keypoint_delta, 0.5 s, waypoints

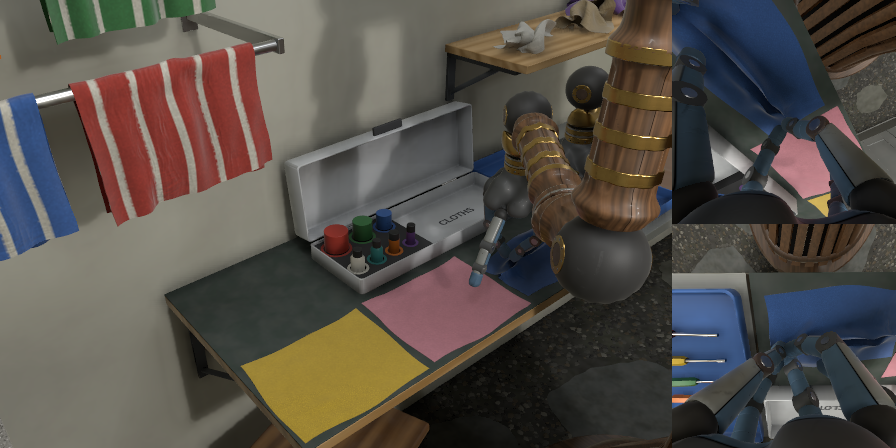R 454 707 1160, 0 100 0, -99 0 14, 0, tips 0 -6 182, 13 0 171, 1 7 182, -11 2 173. L 308 706 1039, -1 100 0, 75 0 -67, 0, tips 0 8 178, 131 0 169, 0 -8 178, -132 0 169. Base. Camera 1541, -2 52 86, 100 5 0

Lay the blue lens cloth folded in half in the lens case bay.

Rt500527484i490500494m499463476r517499489 L502523492539500465462500533t500527501i515500488m500472500r486500489 B500500500
